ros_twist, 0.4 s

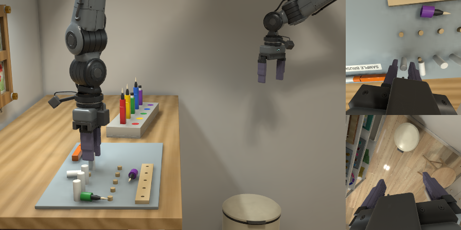R 80 -250 140, 0 0 -100, -17 -99 0, 94. L 120 585 51, 0 0 -100, -42 91 0, 29. Base. Camera -761 1309 437, 63 -74 -25, -76 -65 0

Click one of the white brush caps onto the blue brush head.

right_twist: {linear: {x: 0.000, y: 0.000, z: 0.000}, angular: {x: 0.00, y: 0.00, z: 0.00}}
right_gripper: {position: 0.094}
left_twist: {linear: {x: -0.001, y: 0.000, z: -0.011}, angular: {x: 0.00, y: -0.01, z: -0.01}}
left_gripper: {position: 0.029}
cmd_vel: {linear: {x: 0.000, y: 0.000}, angular: {z: 0.000}}
